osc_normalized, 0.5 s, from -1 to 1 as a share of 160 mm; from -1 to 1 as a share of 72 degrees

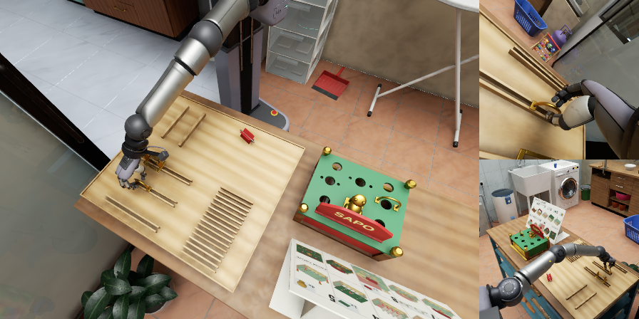R 210 -789 62, 0 1 -100, 1 -100 -1, 20, tips 13 23 104, 20 55 105, 6 56 105, -8 34 56. Base. Camera 663 -778 748, -35 33 -88, 72 69 -3

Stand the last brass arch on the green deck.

[-0.002, -0.002, -0.008, 0.000, 0.000, 0.000, 0.64, -0.001, 0.026, 0.001, -0.001, -0.027, 0.000, 0.000, -0.024, 0.001, 0.000, 0.000, 0.000, 0.000, 0.000, 0.000]
